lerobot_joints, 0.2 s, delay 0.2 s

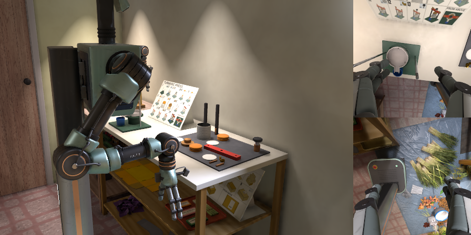R joints -45 6 140 1 -95 94, 185 -261 825, 0 -6 -100, 1 -100 6, 126, tips 0 -75 146, 12 74 147, -12 74 147. L joints 27 72 67 62 -106 80, 417 699 1087, 3 4 -100, 24 -97 -3, 95, tips 0 56 145, 12 -55 147, -12 -56 147. Torso joints 759. Base. Camera -197 -1150 1426, 41 87 -27, 91 -42 1
{"right_j1.pos": -44.6, "right_j2.pos": 5.8, "right_j3.pos": 139.9, "right_j4.pos": 0.7, "right_j5.pos": -95.2, "right_j6.pos": 93.6, "right_grip.pos": 100, "right_thumb_x.pos": 0.0, "right_thumb_y.pos": -74.9, "right_thumb_z.pos": 145.6, "right_index_x.pos": 11.5, "right_index_y.pos": 73.7, "right_index_z.pos": 146.7, "right_middle_x.pos": -11.5, "right_middle_y.pos": 73.7, "right_middle_z.pos": 146.7, "left_j1.pos": 27.4, "left_j2.pos": 72.4, "left_j3.pos": 66.6, "left_j4.pos": 61.8, "left_j5.pos": -105.9, "left_j6.pos": 80.1, "left_grip.pos": 75, "left_thumb_x.pos": 0.0, "left_thumb_y.pos": 56.3, "left_thumb_z.pos": 145.5, "left_index_x.pos": 11.5, "left_index_y.pos": -55.2, "left_index_z.pos": 147.0, "left_middle_x.pos": -11.5, "left_middle_y.pos": -55.7, "left_middle_z.pos": 147.0, "t1.pos": 759.1, "forward.pos": 0.0, "left.pos": 0.0, "turn_left.pos": 0.0}

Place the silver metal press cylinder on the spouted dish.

{"right_j1.pos": -44.6, "right_j2.pos": 5.8, "right_j3.pos": 139.9, "right_j4.pos": 0.7, "right_j5.pos": -95.1, "right_j6.pos": 93.6, "right_grip.pos": 100, "right_thumb_x.pos": 0.0, "right_thumb_y.pos": -74.9, "right_thumb_z.pos": 145.6, "right_index_x.pos": 11.5, "right_index_y.pos": 73.6, "right_index_z.pos": 146.8, "right_middle_x.pos": -11.5, "right_middle_y.pos": 73.6, "right_middle_z.pos": 146.8, "left_j1.pos": 26.9, "left_j2.pos": 62.9, "left_j3.pos": 78.6, "left_j4.pos": 56.0, "left_j5.pos": -106.6, "left_j6.pos": 91.7, "left_grip.pos": 76, "left_thumb_x.pos": 0.0, "left_thumb_y.pos": 56.8, "left_thumb_z.pos": 145.3, "left_index_x.pos": 11.5, "left_index_y.pos": -56.5, "left_index_z.pos": 146.9, "left_middle_x.pos": -11.5, "left_middle_y.pos": -56.4, "left_middle_z.pos": 146.9, "t1.pos": 759.1, "forward.pos": 0.0, "left.pos": 0.0, "turn_left.pos": 0.0}
